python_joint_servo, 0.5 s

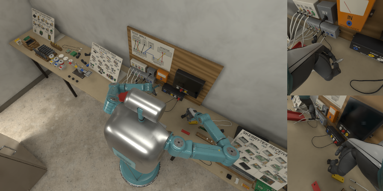R joints 85 70 -99 121 76 -36 27, 415 -204 182, -14 23 -96, 84 53 1, 11, tips 18 29 107, 17 66 107, 6 43 74. L joints 51 37 -62 112 34 -91 130, 484 140 135, 15 -52 -84, -51 -77 38, 0, tips 18 -36 106, 19 -56 108, 7 -45 62. Torso joints 366. Base. Camera -274 -221 1418, 45 29 -84, 55 -83 1
right.servo_j([1.478, 1.221, -1.730, 2.113, 1.322, -0.627, 0.465])
right.gripper.move(0.011)
right.move_thumb(0.018, 0.029, 0.107)
right.move_index(0.017, 0.066, 0.107)
right.move_middle(0.006, 0.043, 0.074)
left.servo_j([0.893, 0.651, -1.088, 1.962, 0.597, -1.592, 2.272])
left.gripper.move(0.000)
left.move_thumb(0.018, -0.036, 0.106)
left.move_index(0.019, -0.056, 0.108)
left.move_middle(0.007, -0.045, 0.062)
torso.move(0.366)
base.move(0.000, 0.000, 0.000)

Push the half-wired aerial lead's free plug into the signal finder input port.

right.servo_j([1.479, 1.222, -1.730, 2.115, 1.323, -0.628, 0.465])
right.move_middle(0.006, 0.044, 0.075)
left.servo_j([0.996, 0.492, -0.957, 1.625, 0.633, -1.715, 2.504])
left.move_thumb(0.020, -0.053, 0.095)
left.move_index(0.022, -0.040, 0.096)
left.move_middle(0.007, -0.045, 0.063)
